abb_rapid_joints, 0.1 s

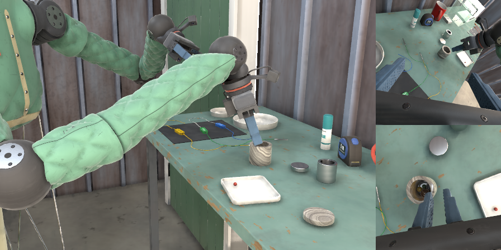R joints 63 15 -60 93 -131 95 38, 855 92 77, 32 14 -94, 40 -92 0, 18. L joints 16 64 -8 143 48 -62 -124, 630 300 218, 81 -35 -47, -21 -92 32, 110. Torso joints 636. Camera 1069 -799 372, -39 88 -28, 92 40 0
T_ROB_R: MoveAbsJ [62.9,15.3,-59.5,92.7,-130.9,95.4,38.3], vmax, fine, tool0;
T_ROB_R: g_MoveTo 18.3;
T_ROB_L: MoveAbsJ [15.6,64.0,-8.0,143.1,47.6,-61.6,-124.5], vmax, fine, tool0;
T_ROB_L: g_MoveTo 110.0;
Set_torso [636.2];

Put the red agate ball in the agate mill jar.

T_ROB_R: MoveAbsJ [61.8,19.5,-58.4,96.2,-130.2,96.8,40.5], vmax, fine, tool0;
T_ROB_L: MoveAbsJ [15.5,64.1,-7.9,143.1,47.6,-61.6,-124.5], vmax, fine, tool0;
